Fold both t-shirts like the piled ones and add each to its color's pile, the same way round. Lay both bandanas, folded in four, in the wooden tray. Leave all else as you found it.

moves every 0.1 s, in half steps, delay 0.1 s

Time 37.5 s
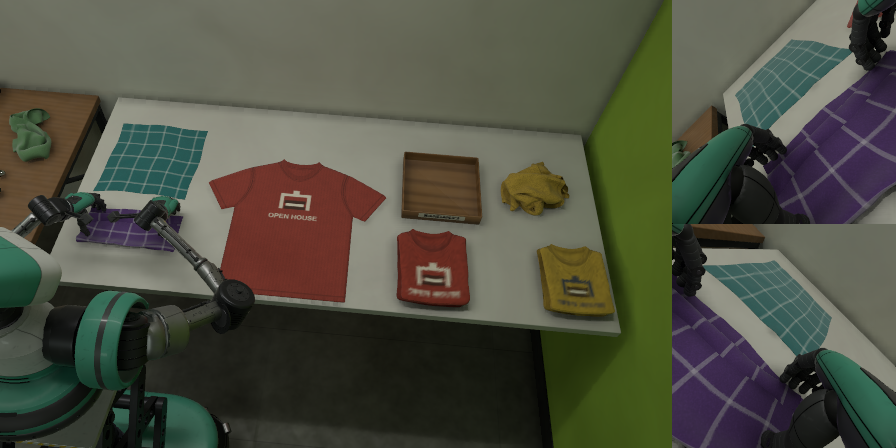C555 R382862495500600504492496600059t515510624i521584625m504584625r487584622l473586610e445822410 L331861498501600503474504404074t515498624i521408626m504408625r488408621l472407608e262837418

Rt500511500i500488500m500488500r500488500l500490499 Lt500488500i500511500m500512500r500512500l500510500
Rt500510500i500488500m500488500r500488500l500490500 Lt500489500i500512500m500512500r500512500
Rt500510500i500488500m500488500r500488500l500489500 Lt500490500i500512500m500512500r500512500l500507499
Rt500510500i500489500m500489500r500489500l500488500 Lt500491500i500513500m500512500r500512500l500510500
Rt500510500i500494500m500494500r500495500l500495500 Lt500491500i500513500m500512500r500512500l500511500
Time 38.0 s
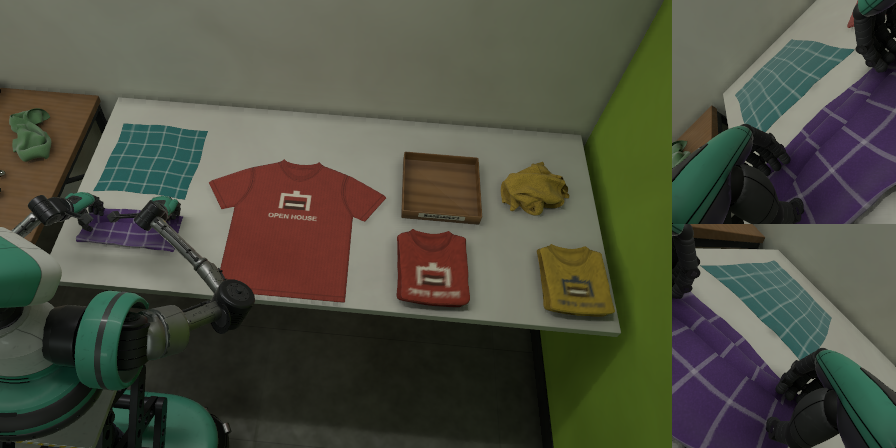C555 R382862495500600504492496600025t515526625i521565626m504565626r487565622l473569610e445822410 L331861498501600503474504404039t515480624i521427626m504427625r488427621l473423609e262836418

Rt500504500i500497500m500497500r500497500l500496500 Lt500490500i500511500m500511500r500510500l500512500
Ri500498500 Lt500490500m500506500r500505500l500505500
Rt500502500i500499500 Lt500497499i500504499m500502499r500506500l500506500
Lt501486495i499510497m500505498r500508500l500509500
Lt500499500i500501500m500501500r500501500l500502500
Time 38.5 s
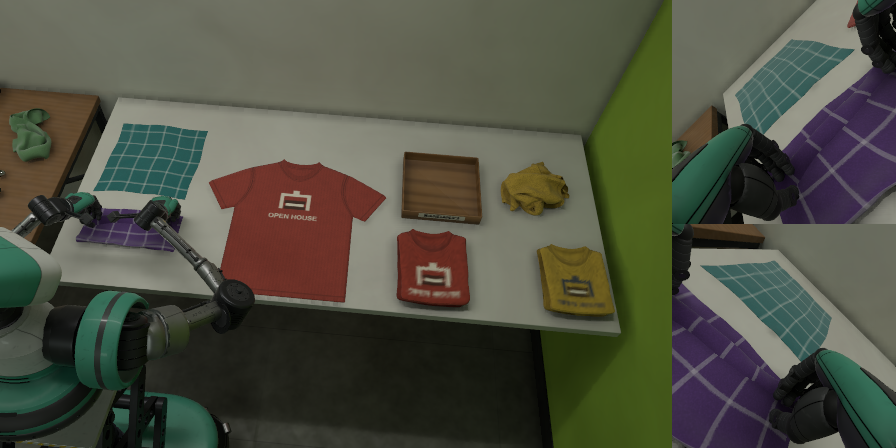C555 R382862495500600504492496600010t515533625i521558626m504559626r487559622l473561609e445822410 L331861498501600503474504404011t515467624i521441625m504441625r488441622l472437609e262836418

Lt501492498i500504499m500502500r500503500l500504500
Lt502486495i500507497m500503498
Lt500503501i500497500m500499500r500497500l500497500
Lt499507503i500494502m500498501
hold
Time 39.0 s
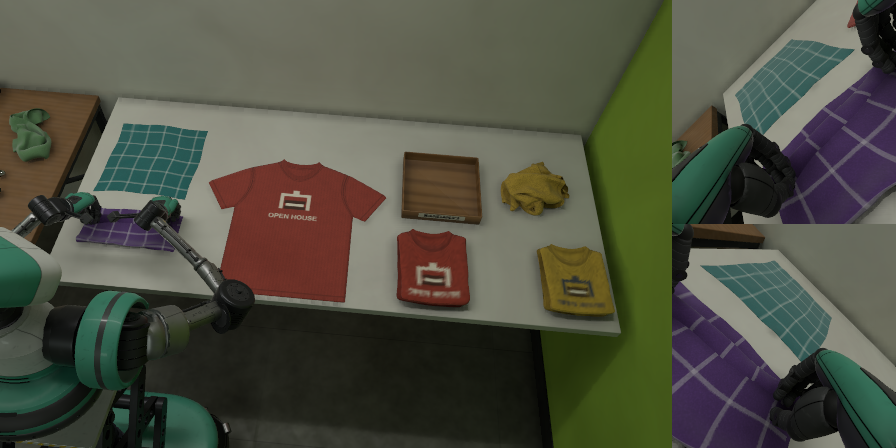C555 R382862495500600504492496600008t515535625i521558626m504558626r487559622l473561609e445822410 L331861498501600503474504404000t516457621i521446624m504445623r487445622l472443610e262836418

R500502500 L500502500i500498501
R500504500 L500506498
R500508498 L500510498
R500510498 L500510500
R500510500 L500510500
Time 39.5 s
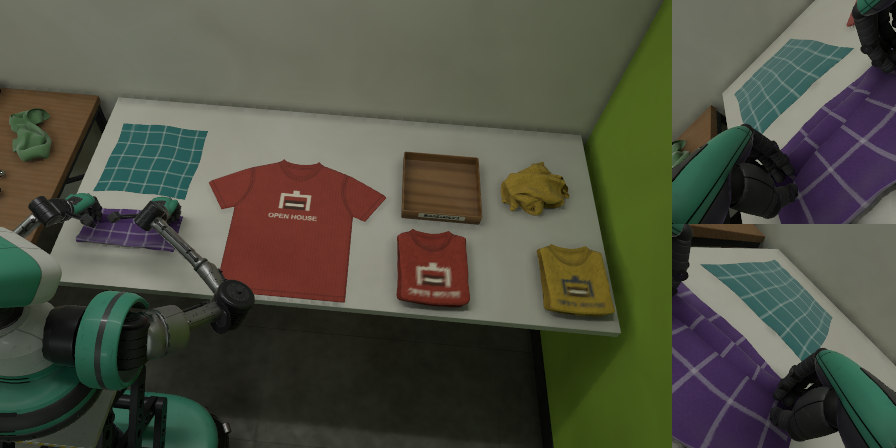C555 R382863495500600504492496600008t515535625i521558626m504558626r487559622l473561609e445823410 L331863497501600503474504404008t515465625i521441626m504442625r487441622l472439610e262837417

R500508500 L500508500
R500506500 L500506500
R500506500 L500504500
hold
hold
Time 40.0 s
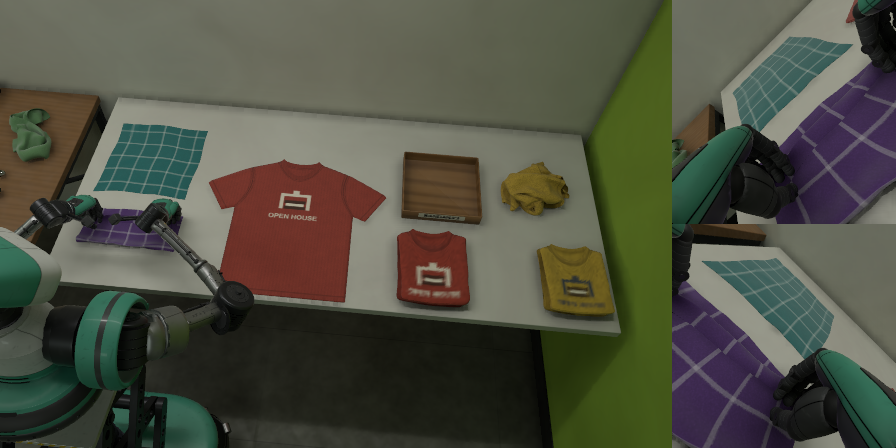C555 R382864495500600504492496600008t515536625i521558626m504558626r487559622l473561609e444823410 L331864498501600503474504404008t515465624i521442626m504442625r487441622l472439610e262837417

hold
Li500492500m500492500r500492500l500491500
Lm500491499r501490500l500485501
Li499483503m501488502r501484503l501485500
Rt500499500 Li499483502m501483504r501483503l502485498
Li500483501m500483504r500483502l502485497
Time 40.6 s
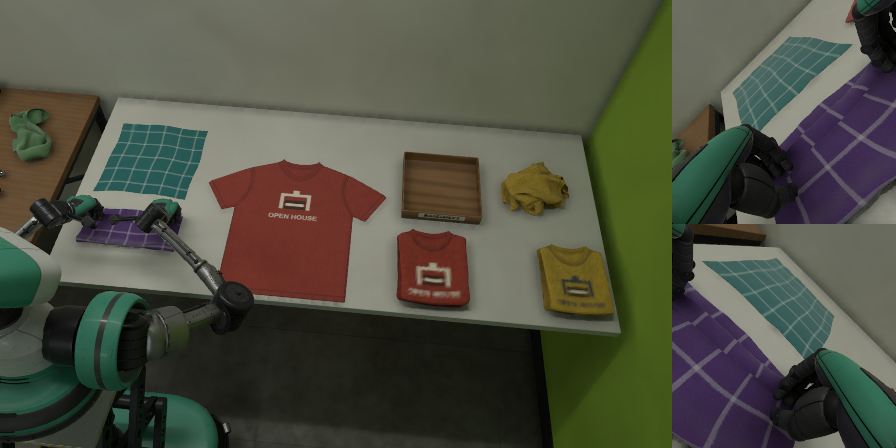C555 R382864495500600504492496600008t515536625i521558626m504558626r487559622l473561609e444823410 L331864497501600503474504404016t515464624i521433626m504433625r488430623l472425610e262837417

Li500483500m500483502r500483500l501485497
Rt500499500 Li501483498m500483501r499483499l500488497
Li501483497m500483500r499483498l499490497
Li501486497m500484499r499483496l498492497
Rt500499500 Li500493499m500485498l498493497
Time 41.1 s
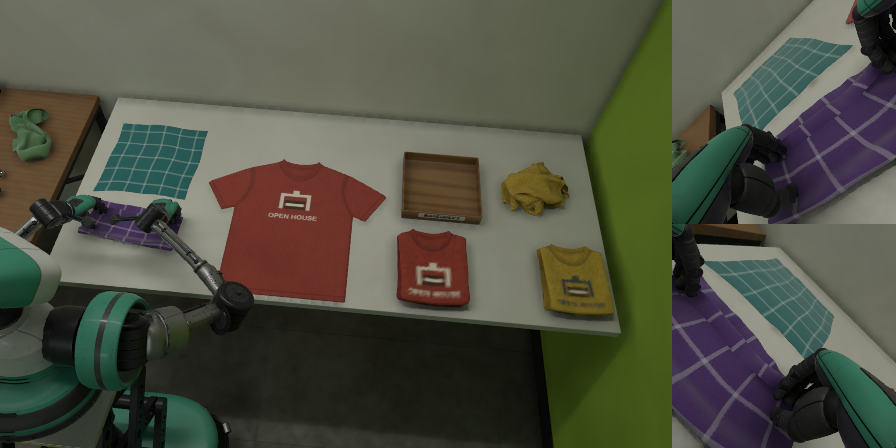C555 R382864495500600504492496600008t515536624i521558626m504558626r487559622l473561609e444823410 L331864497501600504474504404043t515465624i521404626m504408628r488402624l474403606e262837416

Li500496499m500487497l498494497
Li500495498
Rt500499500 Lr500499500
Ll500499499
Ri500508500m500509500r500509500l500509500
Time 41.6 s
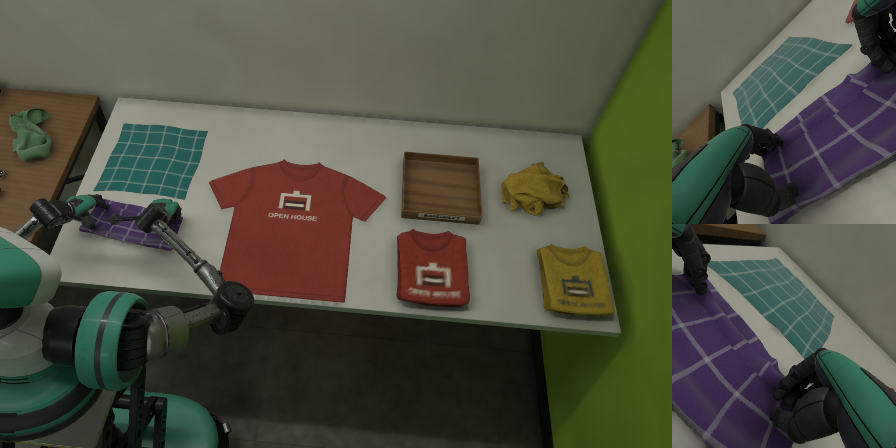C555 R382864495500600504492496600008t515535624i521558626m504558626r487559622l473561609e444823410 L331864497501600503474504404058t515464624i521392623m504391625r487391620l471395602e262837417

Rm500508499r501510500l500515501
Ri499517503m500512502r501516503l501515500
Ri499517502m500517504r501517502l502515498 Li500501501l500501501
Ri500517501m500517503r500517502l502515497
Ri501517500m500517502r500517500l500515497 Li500500501l501500500
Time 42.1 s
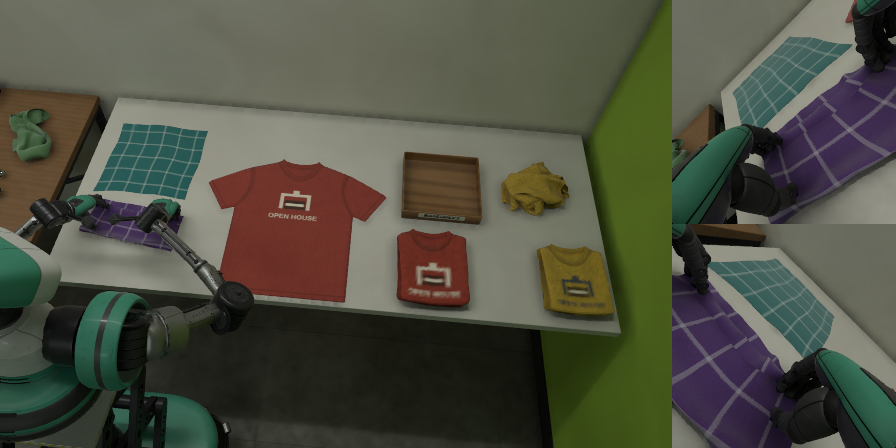C555 R382864495500600504492496600023t515535624i520573628m504572627r488576624l474579609e444823410 L331864497501600503474504404058t515464624i521391623m504391625r487390621l471394601e262837417

Ri501517498m500517501r499517499l499512497 Ll500499500
Ri501517497m500517500r499517498l499509497
Ri500514497m500516499r499517496l499507497
Ri500507499m500515498l499505498
Ri500504499m500514497l499504499
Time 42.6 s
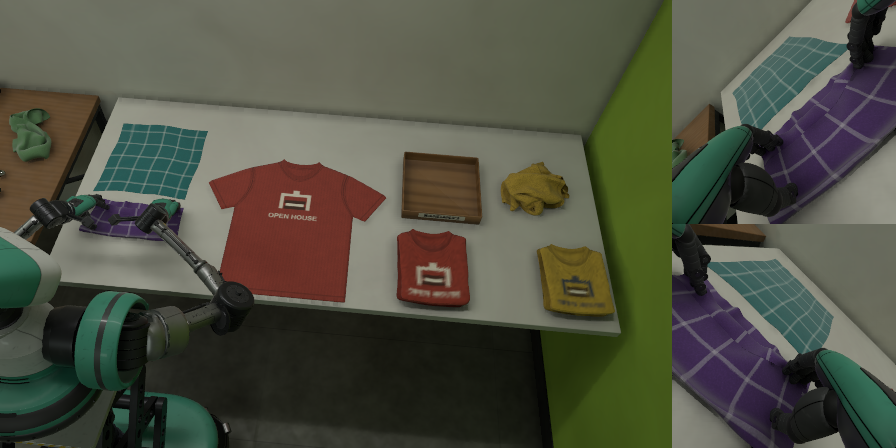C555 R382864495500600504492496600049t515535624i521600625m504596628r487604622l473598605e444823409 L331864497501600503474504404057t515464624i521393624m504391625r487390621l471395602e262837417

Ri500504499
Ri500505498l499504498
Ri500504499
hold
hold
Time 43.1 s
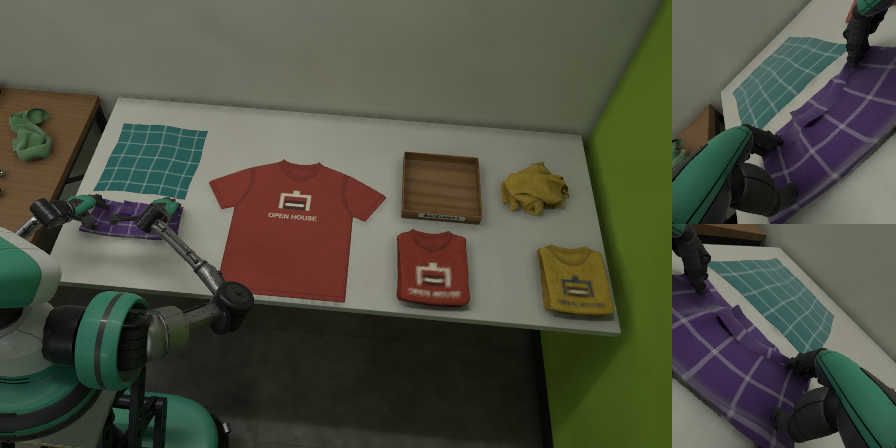C555 R382864495500600504492496600059t515535624i521608623m504610625r487610620l472605602e444823410 L331864497501600503474504404058t515464624i521393624m504391625r487390621l471395602e262837417

hold
R502494500 L498492500
R502482500 L498482500
R502466502 L496466503e493488514
R504454501500498500500 L495456503
R509450502500494500500 L489450506500506500500
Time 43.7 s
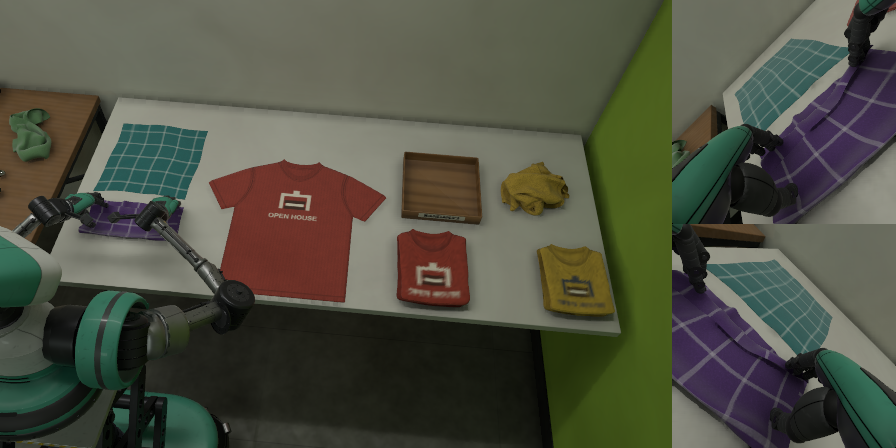C555 R382861495500600504492496600060t515535624i521609623m504610625r487610620l471605602e445822410 L330861498501600503474504404058t515465624i521393624m504391625r487390621l471395602e262836418

R513452505498488500500 L486452511498512500500
R518456508498482500500 L483456516498518500500
R522460510496476501500e521468504 L479460519496524501500
R522466510496474501500 L479466519496526501500
R520474508498478500500 L481474518498522502500
